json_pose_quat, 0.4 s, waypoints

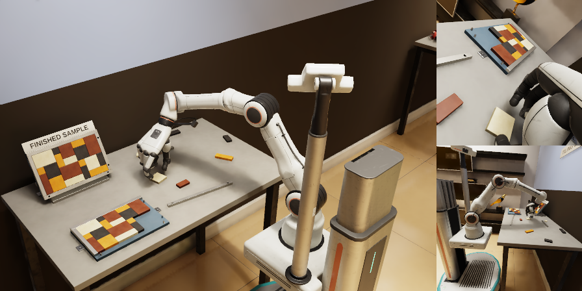R 599 267 883, -1 5 -100, -26 97 5, 38, tips 21 26 166, 21 108 167, 9 62 105, -14 57 94, -30 55 85. Base. Camera -754 1153 1982, 64 -57 -52, -66 -75 2
{"arm": {"position": [0.599, 0.267, 0.883], "rotation": [0.002, 0.129, -0.991, -0.023], "gripper": 0.038, "thumb": [0.021, 0.026, 0.166], "index": [0.021, 0.108, 0.167], "middle": [0.009, 0.062, 0.105], "ring": [-0.014, 0.057, 0.094], "little": [-0.030, 0.055, 0.085]}, "base": [0.000, 0.000, 0.000]}

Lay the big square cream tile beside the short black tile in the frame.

{"arm": {"position": [0.596, 0.266, 0.860], "rotation": [0.002, 0.126, -0.992, -0.020], "gripper": 0.031, "thumb": [0.023, 0.031, 0.157], "index": [0.023, 0.102, 0.158], "middle": [0.008, 0.062, 0.105]}}
